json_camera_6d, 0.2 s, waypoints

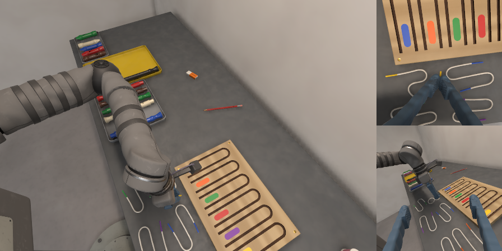R 13 350 322, -7 -65 75, 99 3 12, 124. L -44 218 591, 15 53 83, 20 81 -55, 0. Camera 667, -2 -55 -83
{"right": {"position": [0.013, 0.350, 0.322], "rotation": [0.100, -0.756, -0.647, 0.992, 0.029, 0.120], "gripper": 0.124}, "left": {"position": [-0.044, 0.218, 0.591], "rotation": [0.968, -0.250, -0.020, 0.198, 0.811, -0.550], "gripper": 0.000}}

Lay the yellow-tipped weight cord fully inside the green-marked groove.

{"right": {"position": [0.013, 0.350, 0.322], "rotation": [0.100, -0.756, -0.647, 0.992, 0.029, 0.120], "gripper": 0.124}, "left": {"position": [-0.022, 0.216, 0.616], "rotation": [0.894, -0.394, 0.214, 0.446, 0.737, -0.507], "gripper": 0.001}}
